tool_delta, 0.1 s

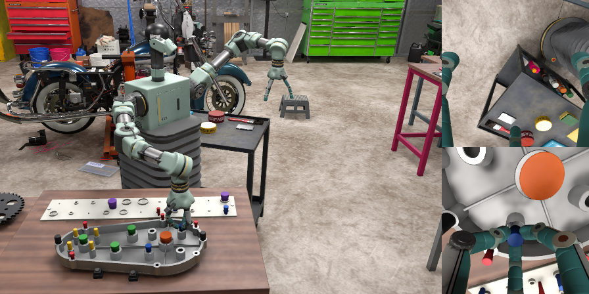R -128 848 1152, 0 100 -1, -62 1 78, 13, tips 0 -15 145, 13 7 145, -12 7 144. L 286 610 1937, 0 100 0, -66 0 -75, 142, tips 0 82 147, 71 -41 147, -71 -41 147. Base. Camera 1909, 1 42 91, 100 -1 0

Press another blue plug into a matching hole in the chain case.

R500499497499500500502t500523487i471484478m529484478 L502502500500500500500 B500500500
